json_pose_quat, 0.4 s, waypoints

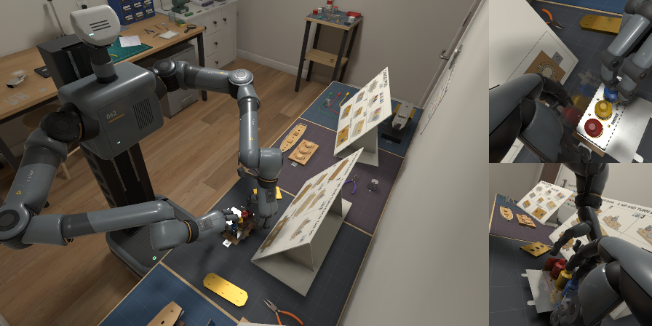R 569 -51 870, 0 50 -87, 55 73 41, 60, tips 17 9 124, 27 85 125, 6 85 125, -13 40 66. L 624 50 855, -41 -2 -91, -80 48 36, 61, tips 17 -8 124, 27 -86 124, 6 -85 124, -13 -40 66. Base. Camera 917 -446 1658, -40 59 -70, 81 59 3
{"right": {"position": [0.569, -0.051, 0.870], "rotation": [0.072, -0.277, -0.926, -0.246], "gripper": 0.060, "thumb": [0.017, 0.009, 0.124], "index": [0.027, 0.085, 0.125], "middle": [0.006, 0.085, 0.125], "ring": [-0.013, 0.040, 0.066]}, "left": {"position": [0.624, 0.050, 0.855], "rotation": [0.185, 0.501, -0.839, -0.101], "gripper": 0.061, "thumb": [0.017, -0.008, 0.124], "index": [0.027, -0.086, 0.124], "middle": [0.006, -0.085, 0.124], "ring": [-0.013, -0.040, 0.066]}, "base": [0.000, 0.000, 0.000]}

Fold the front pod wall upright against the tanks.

{"right": {"position": [0.569, -0.051, 0.867], "rotation": [0.076, -0.278, -0.927, -0.242], "gripper": 0.059, "middle": [0.006, 0.084, 0.125]}, "left": {"position": [0.607, 0.050, 0.865], "rotation": [0.187, 0.500, -0.840, -0.101], "gripper": 0.059, "thumb": [0.017, -0.009, 0.123], "index": [0.027, -0.083, 0.124], "ring": [-0.013, -0.040, 0.067]}}
